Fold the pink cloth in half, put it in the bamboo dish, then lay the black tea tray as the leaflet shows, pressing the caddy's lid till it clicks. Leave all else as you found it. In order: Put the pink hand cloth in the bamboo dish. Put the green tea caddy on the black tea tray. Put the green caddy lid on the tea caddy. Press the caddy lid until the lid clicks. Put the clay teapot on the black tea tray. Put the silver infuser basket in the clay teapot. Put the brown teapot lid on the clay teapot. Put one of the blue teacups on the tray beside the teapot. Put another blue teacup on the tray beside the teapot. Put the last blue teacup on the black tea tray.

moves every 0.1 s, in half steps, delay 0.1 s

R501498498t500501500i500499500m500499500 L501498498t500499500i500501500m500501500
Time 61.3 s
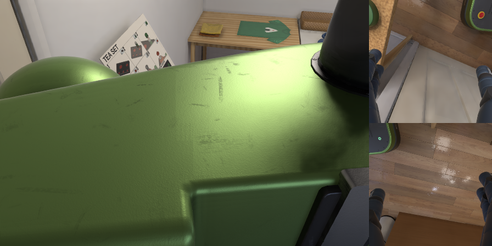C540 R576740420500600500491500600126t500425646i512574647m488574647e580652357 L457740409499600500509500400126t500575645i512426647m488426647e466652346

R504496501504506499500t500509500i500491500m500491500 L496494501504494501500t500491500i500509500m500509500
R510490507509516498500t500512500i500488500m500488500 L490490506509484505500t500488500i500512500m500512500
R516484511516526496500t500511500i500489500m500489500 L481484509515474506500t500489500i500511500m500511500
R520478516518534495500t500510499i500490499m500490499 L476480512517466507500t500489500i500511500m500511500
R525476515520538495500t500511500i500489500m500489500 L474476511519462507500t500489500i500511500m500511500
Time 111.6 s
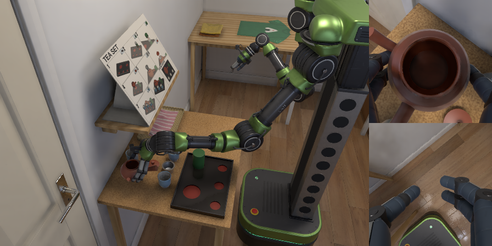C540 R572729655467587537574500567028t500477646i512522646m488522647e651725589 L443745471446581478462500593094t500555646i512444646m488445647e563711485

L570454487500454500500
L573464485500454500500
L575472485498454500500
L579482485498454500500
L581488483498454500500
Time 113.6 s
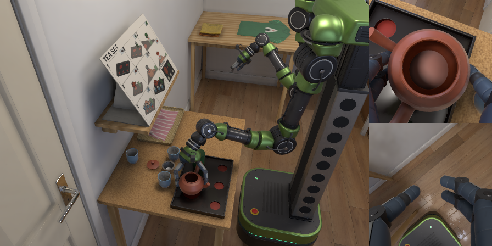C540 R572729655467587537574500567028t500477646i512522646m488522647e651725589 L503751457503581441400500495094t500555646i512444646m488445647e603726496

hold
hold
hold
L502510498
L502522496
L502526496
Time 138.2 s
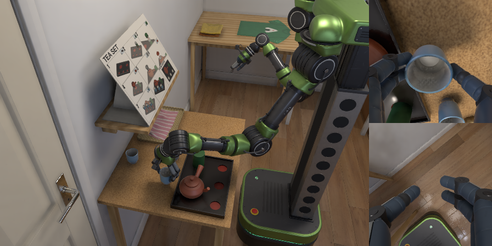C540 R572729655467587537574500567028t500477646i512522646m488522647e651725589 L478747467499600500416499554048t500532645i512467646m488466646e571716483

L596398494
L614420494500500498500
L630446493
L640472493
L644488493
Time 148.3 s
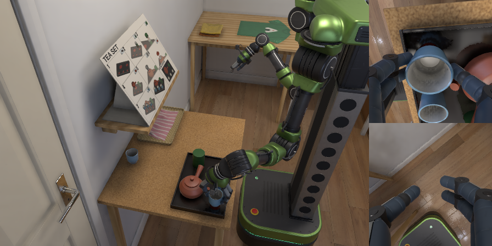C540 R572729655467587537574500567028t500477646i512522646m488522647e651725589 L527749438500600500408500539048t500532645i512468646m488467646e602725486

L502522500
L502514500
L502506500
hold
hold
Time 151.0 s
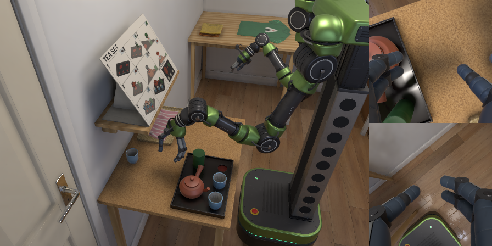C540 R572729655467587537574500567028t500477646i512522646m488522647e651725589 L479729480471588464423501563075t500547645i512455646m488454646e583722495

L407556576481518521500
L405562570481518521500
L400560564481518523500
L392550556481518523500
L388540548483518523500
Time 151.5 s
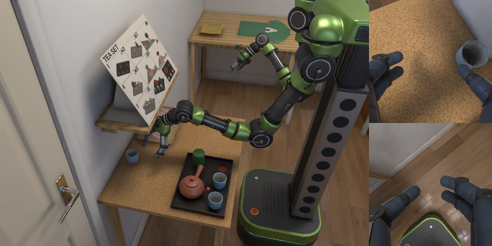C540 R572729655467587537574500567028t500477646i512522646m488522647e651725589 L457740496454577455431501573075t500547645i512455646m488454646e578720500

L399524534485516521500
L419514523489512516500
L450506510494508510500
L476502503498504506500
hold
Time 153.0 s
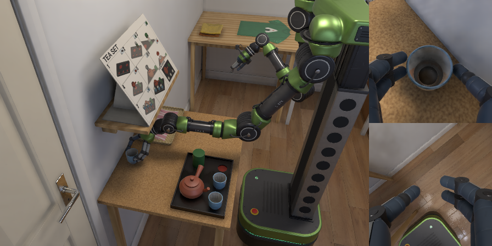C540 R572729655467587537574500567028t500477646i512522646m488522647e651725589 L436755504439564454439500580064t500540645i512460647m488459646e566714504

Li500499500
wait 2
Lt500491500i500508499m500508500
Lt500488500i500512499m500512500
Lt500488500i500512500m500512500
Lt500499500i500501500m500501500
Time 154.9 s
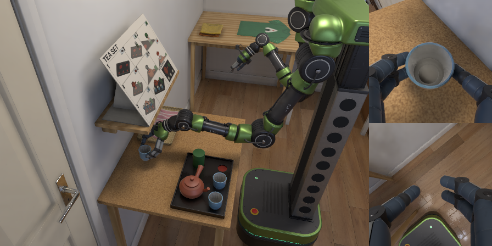C540 R572729655466587537574500567028t500477646i512522646m488522647e651725589 L457744500439564454440499580049t500533645i512466646m488466646e588723500

L594392486
L594390488
L600402488
L612418488
L626444487
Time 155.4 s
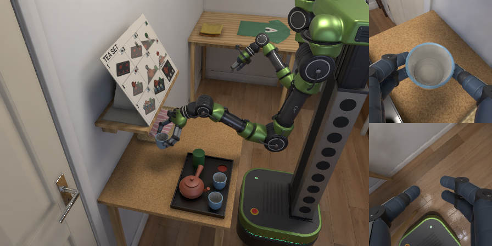C540 R572729655467587537574500567028t500477646i512522646m488522647e651725589 L475724497439564454440499580049t500533645i512466646m488467646e597725499

L636468487
L640488487
L642504487
L638522487
L630546487
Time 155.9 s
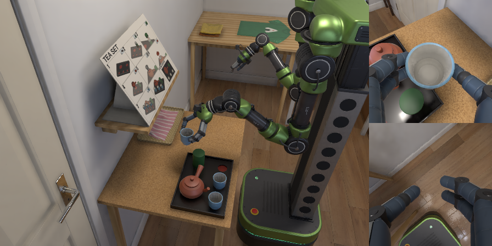C540 R572729655467587537574500567028t500477646i512522646m488522647e651725589 L503717494439564454440499580049t500533645i512466646m488467646e620727496

L620568485
L610586486
L602598486
L598604488
L586600489
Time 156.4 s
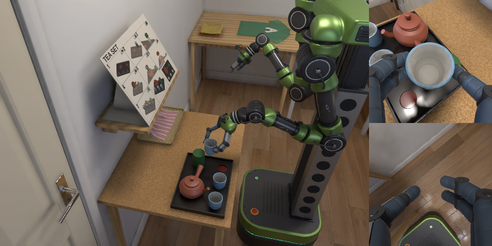C540 R572729655466587537574500567028t500477646i512522646m488522647e651725589 L528732492439564454439500580049t500533645i512466646m488467646e655717491

L566590491
L540568494
L520540497
hold
hold
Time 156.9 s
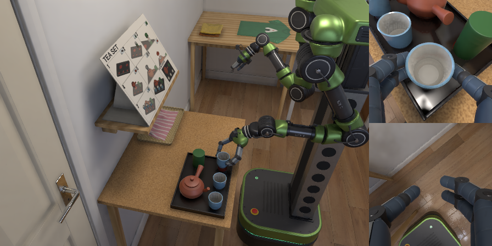C540 R572729655466587537574500567028t500477646i512522646m488522647e651725589 L540749490439564454439500580049t500533645i512466646m488467646e670708488

hold
hold
L502510500
L502522500
L502528500
L500526500
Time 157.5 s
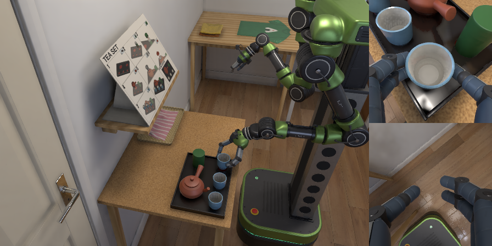C540 R572729655466587537574500567028t500477646i512522646m488522647e651725589 L541751490439564454439500580049t500533645i512466646m488467646e670708488

L500516500
hold
hold
hold
L500500500t500494499i500506499m500506499
L500498500t500499500i500501500m500501500
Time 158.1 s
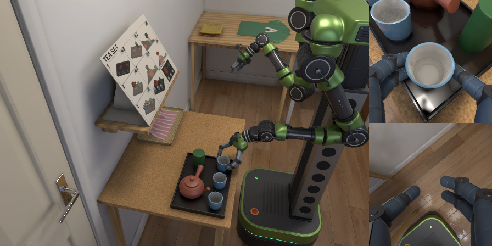C540 R572729655466587537574500567028t500477646i512522646m488522647e651725589 L541754490439564454439500580049t500533645i512466646m488467646e670708488

L500494500t500501500i500498500m500498500
L500490500t500502500i500497500m500497500
L500472500t500503500i500496500m500496500
L498450502t500509500i500492500m500492500
L484424511502504496500t500509500
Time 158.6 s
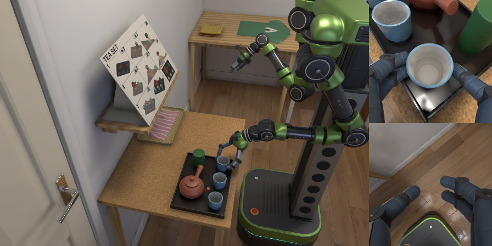C540 R572729655466587537574500567028t500477646i512522646m488522647e651725589 L541752490439564454439500580055t500536645i512463646m488464647e670708488

L465408519506510492500
L443400530508516488500
L429404531509520486500
L414420511511522484500
L411440481511522482500
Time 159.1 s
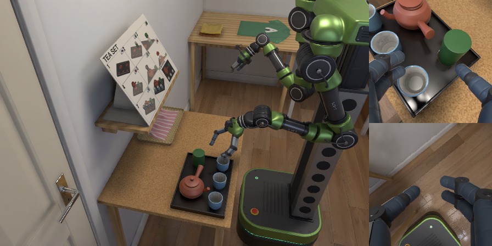C540 R572729655466587537574500567028t500477646i512522646m488522647e651725589 L533734494440569461445500584070t500544645i512457646m488457647e659715492

L434466436511524482500
L464490405509524482500
L496502398507520484500
L511506416506514488500
L514504445504508492500
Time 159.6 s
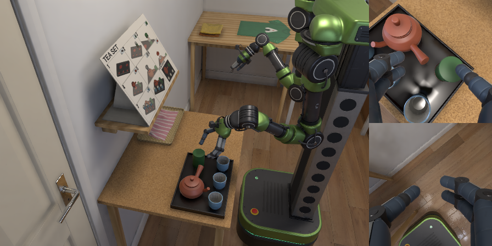C540 R572729655467587537574500567028t500477646i512522646m488522647e651725589 L520728483444580476460500592071t500544645i512457646m488457647e631725502

hold
hold
hold
hold
hold
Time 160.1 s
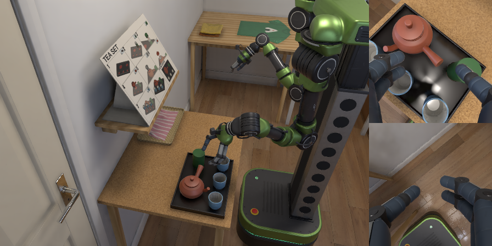C540 R572729655466587537574500567028t500477646i512522646m488522647e651725589 L522729476446582479463500593071t500544645i512457646m488457647e626726503

hold
hold
hold
hold
hold
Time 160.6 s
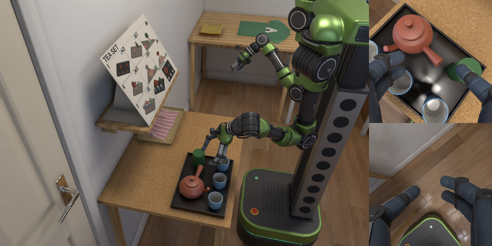C540 R572729655466587537574500567028t500477646i512522646m488522647e651725589 L522729476447582479463500593071t500544645i512457646m488457647e626726503

hold
hold
hold
hold
hold
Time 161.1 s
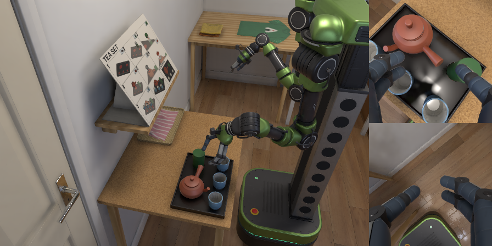C540 R572729655466587537574500567028t500477646i512522646m488522647e651725589 L522729476447582479463500593071t500544645i512457646m488457647e626726503

done
